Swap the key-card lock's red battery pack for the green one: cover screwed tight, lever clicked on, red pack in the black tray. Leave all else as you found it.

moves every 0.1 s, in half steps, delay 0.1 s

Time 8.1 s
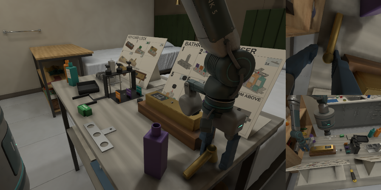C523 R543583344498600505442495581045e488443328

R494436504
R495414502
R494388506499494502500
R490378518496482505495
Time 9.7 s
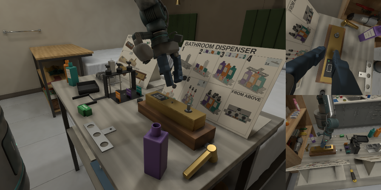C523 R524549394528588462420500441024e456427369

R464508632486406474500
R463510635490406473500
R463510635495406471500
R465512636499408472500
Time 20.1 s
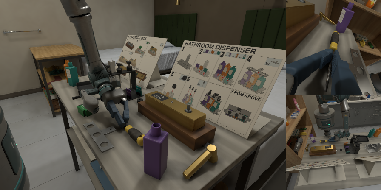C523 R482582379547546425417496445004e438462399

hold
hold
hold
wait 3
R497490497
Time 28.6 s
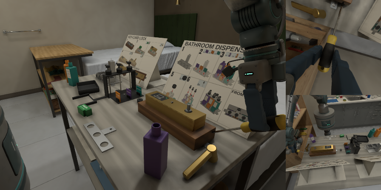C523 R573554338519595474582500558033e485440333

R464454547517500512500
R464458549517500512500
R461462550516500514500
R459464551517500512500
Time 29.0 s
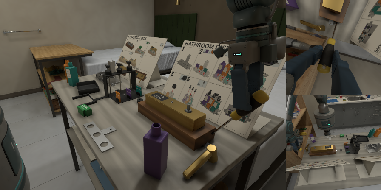C523 R567546348512598484582500558032e481434334

R459470551515500512500
R462476548515500512500
R466484543513500511500
R470488538512500508500
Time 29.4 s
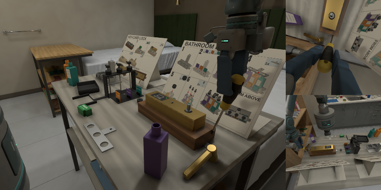C523 R559541358504600493582500558032e478429336

R474488533511500506500
R477490528511500506500
R483492517
R491496507
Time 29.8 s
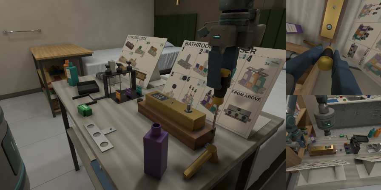C523 R555540364500600500582500558031e476427337

hold
hold
R503490492502502501490
R505480487
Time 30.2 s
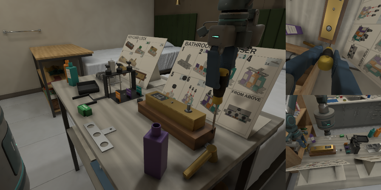C523 R555540364500600500582500558031e476427337

R503452491
R492426504498504499500
R472404526498512499500
R447404547498522499500
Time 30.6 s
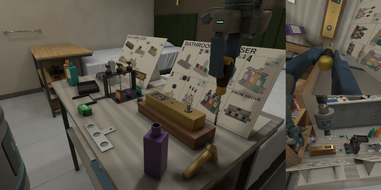C523 R555530364500600501583500556031e474424335

R428420566500530500500
R419446575499536502500
R418484577499538502500
R424514573499534502500
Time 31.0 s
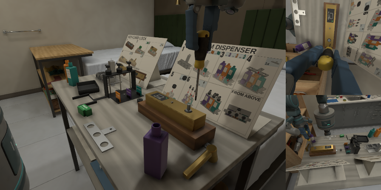C523 R541516377500600500593500537031e463413339

R440528555500526500500
R460524537502518501500
R478512515
hold
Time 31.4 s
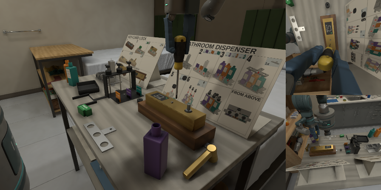C523 R531521387500600500598500520031e458411344

R498498499500500500500
hold
R498498499
hold
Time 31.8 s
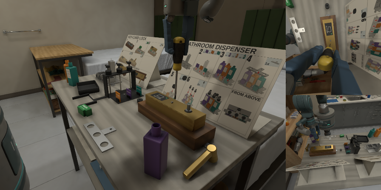C523 R531521388500600501598500520031e458411345

hold
R494500506
R489502513
R487504519498500499500
R487504519
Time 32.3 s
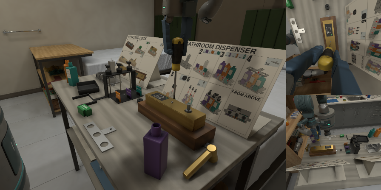C523 R530522389500600501598500520031e458412345

hold
hold
hold
hold
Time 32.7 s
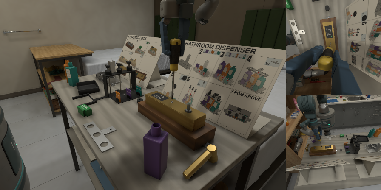C523 R529523391500600500598500520031e458412347

hold
R497498501
R497502501
R496506501
R496508501
R497506501
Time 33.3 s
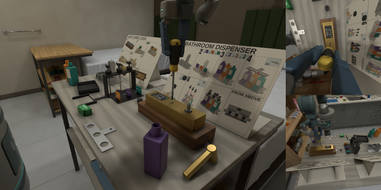C523 R529524391500600500598500520031e458412347

R498506499
R498506499
R496508499
R498506499
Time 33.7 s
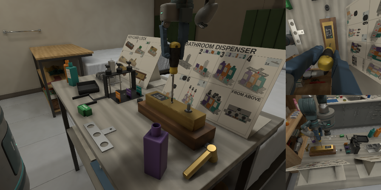C523 R529526391500600500598500520031e459413348

R498496499
hold
hold
R496498501
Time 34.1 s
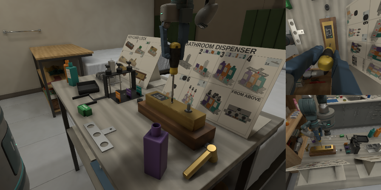C523 R529526391500600500598500520031e459413348

hold
hold
R498502499
R497504501502496501500
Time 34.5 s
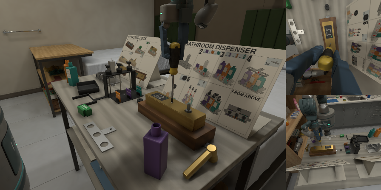C523 R529526391500600499598500520031e459413348

R495506502502484501500
R492506506503468499500
R489506507503448499500
R487506508502430501500
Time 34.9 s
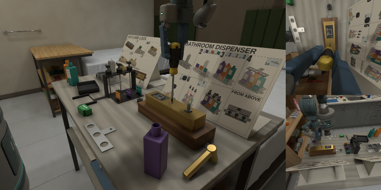C523 R528526392500600499595500530031e459413348

R482506509504406501500
R477504505503386503500
R473502499503374503500
R472502495503372503500
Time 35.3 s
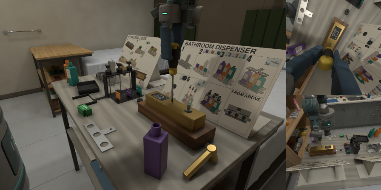C523 R526526393501600499561500579031e457412349

R474502489503372503500
R477504486501370504500
R481504481501370504500
R485504478499372504500
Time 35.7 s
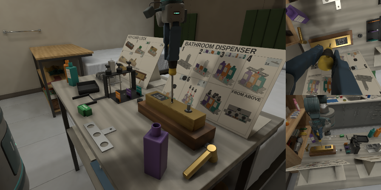C523 R522526392502600500478500598031e454409347

R490504475499372504500
R496504475499372504500
R500504475497370503500
R504504476497370503500
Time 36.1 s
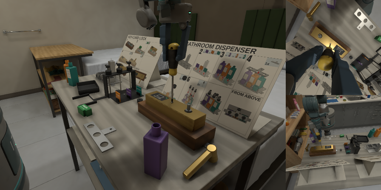C523 R520526387501600501411501545031e453407345

R509504480497372501500
R515504482497372501500
R517504487496372501500
R520504492496370499500
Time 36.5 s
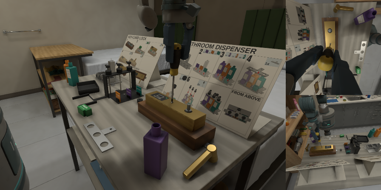C523 R523526384500600502409501459031e455408343

R520504497496372499500
R521504501499372497500
R517504506499372497500
R512502508499378497500
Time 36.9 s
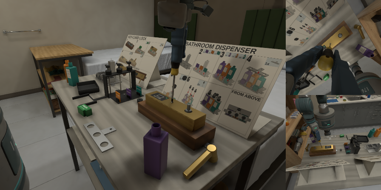C523 R527526383499600501473500404031e458410343

R506494506499420497500
R500486500501470498500
R494484494501522498500
R489486490501558498500
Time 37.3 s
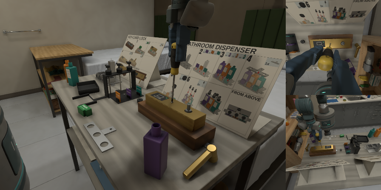C523 R529525385500600500529500404031e458411344

R483494488498592499500
R480496491498614499500
R474498495499626502500
R472496501500628500500
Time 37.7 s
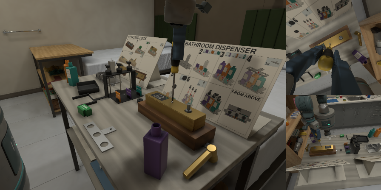C523 R526524383500600500474500404031e456408343

R475496506500628500500
R477496511500628500500
R481498517500628500500
R483498517500628500500
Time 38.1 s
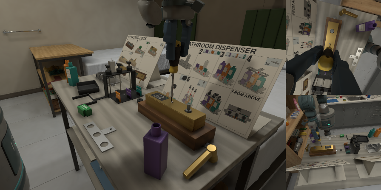C523 R522524384500600500409500459031e454407343

R488498521500628500500
R493496521500630500500
R498496523500630500500
R505496523501628498500
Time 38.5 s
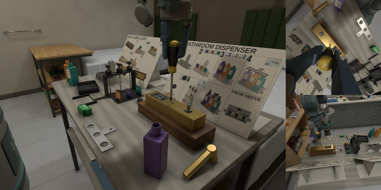C523 R520524388499600500411499545031e453407345

R510498520501628498500
R513498517501628498500
R517498512500630500500
R518496509498630499500
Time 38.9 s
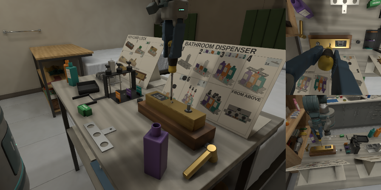C523 R522524392500600501479499598031e454409347

R520496503499628497500
R520498498499628497500
R520496492501628498500
R517496489501624498500
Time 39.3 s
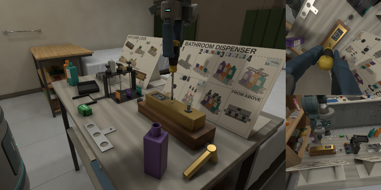C523 R526524393500600500563500578031e457412348

R510496489501592498500
R502498494498554499500
R499498497498522499500
hold
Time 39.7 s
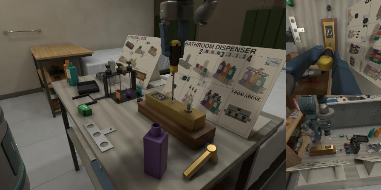C523 R529524391500600500597500524031e458412347

R498498499500502500500
R496498499
hold
hold
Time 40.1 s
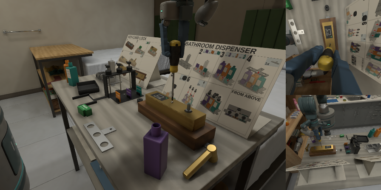C523 R529524392500600500598500520031e458413347

hold
R498498499
R496500499
R496508499
R496512499
R498510499
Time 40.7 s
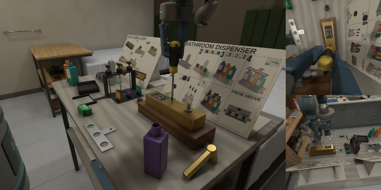C523 R529525391500600500598500520031e458413347

hold
hold
R490504505502452501500
R481504510502402501500
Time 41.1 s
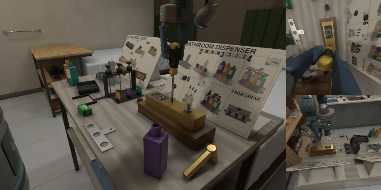C523 R529526391500600500598500520031e459413348

R473504510502374501500
R473504505502372501500
R473504497501372503500
R473504493501372504500
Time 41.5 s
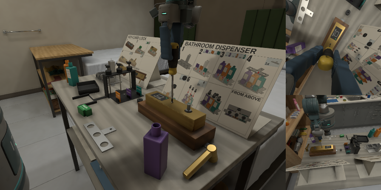C523 R525526393501600499558500581031e456412349

R475504487501372504500
R476504483501372504500
R482502479501372504500
R485502476498372506500
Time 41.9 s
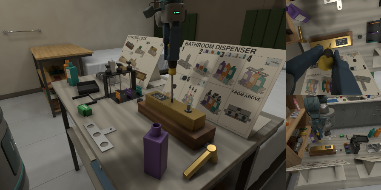C523 R521526391502600500475500597031e454409347

R492502476498374506500
R494502475497374503500
R499502474497372503500
R504502476497372503500
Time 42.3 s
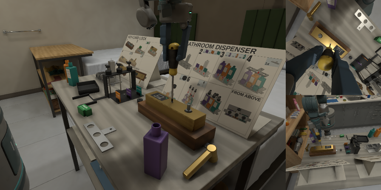C523 R520526387501600502410500543031e453407344

R510502478495372502500
R513502481496372501500
R515502486496372501500
R518502491496372501500
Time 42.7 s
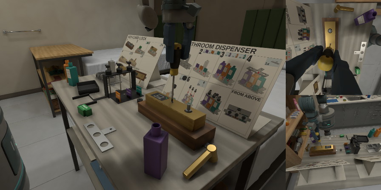C523 R523526384500600502409501458031e455407343

R520502497496372501500
R519502500496372499500
R515502505499372497500
R510500508499380497500
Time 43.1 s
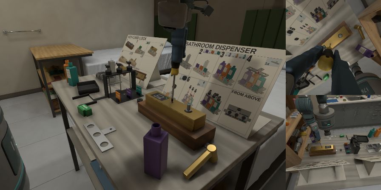C523 R527526383499600501474501404031e457410343

R504492506499420497500
R500484500498470499500
R494482492498522499500
R491488490498558499500
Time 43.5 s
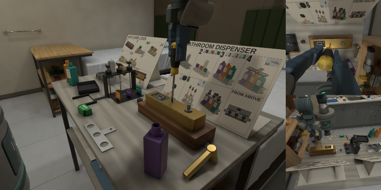C523 R529525385500600500529500404031e458410344

R483496488500592500500
R478496490500614500500
R475496493500626500500
R472496501498628499500
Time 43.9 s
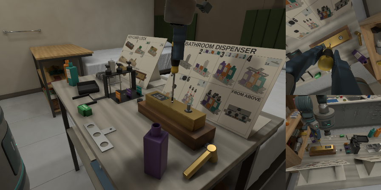C523 R526524382500600500474500404031e456408342

R474498508498628499500
R476496513500628500500
R480496516500628500500
R483496517500628500500
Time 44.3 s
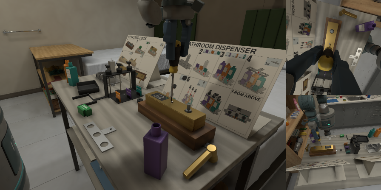C523 R522524384500600499409500459031e453406343

R488498521500630500500
R492498523501630498500
R498498523501628498500
R503496522501628498500
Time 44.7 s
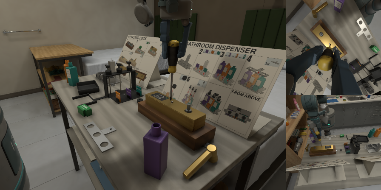C523 R520524388499600500411500546031e453407345

R510496520500628500500
R513496517500630500500
R517498512501630498500
R520498509501628498500
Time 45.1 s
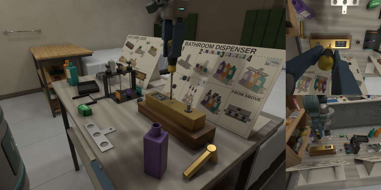C523 R521524392499600500479500598031e454409347

R522496504501628498500
R522498499499628497500
R520498492499630497500
R515496488499622497500
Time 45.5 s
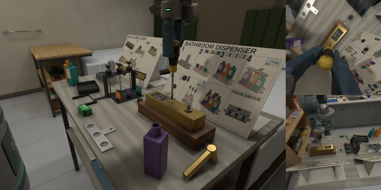C523 R526524393500600500563500578031e457411348

R510496489500592500500
R503496492500554500500
R499500497500524500500
R496502499
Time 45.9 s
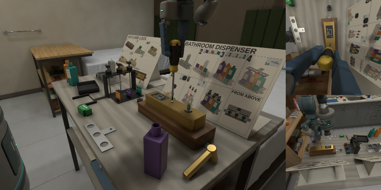C523 R529524391500600500597500524031e458412347

R497510501
R498514499
R498510499
hold
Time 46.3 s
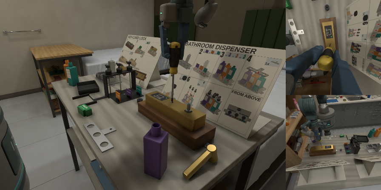C523 R529526391500600500598500520031e459413348

hold
R490504505500452500500
R481504510500402500500
R473504510500374500500
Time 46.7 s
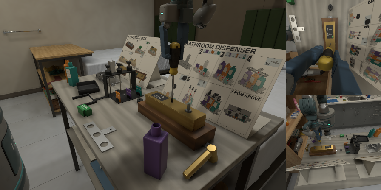C523 R528526392500600500592500539031e459413348

R473504503502372501500
R473504497501372503500
R475504491501372504500
R475504487501372504500
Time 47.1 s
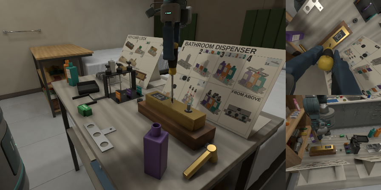C523 R524526393501600500529500596031e456411348

R477504481501372504500
R480504478499372504500
R485504476499372504500
R492504474497372503500
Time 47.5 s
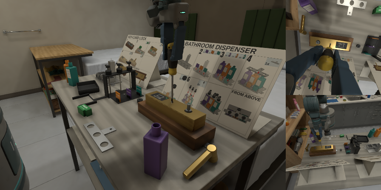C523 R520526390502600501445500584031e453408346

R497504473497372503500
R500504475495372502500
R504504476495372502500
R510504478496372501500
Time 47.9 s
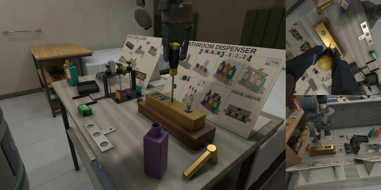C523 R521526386501600502401501511031e453407344

R515504480496372501500
R518504485496372501500
R520504492496372501500
R518504496496372499500
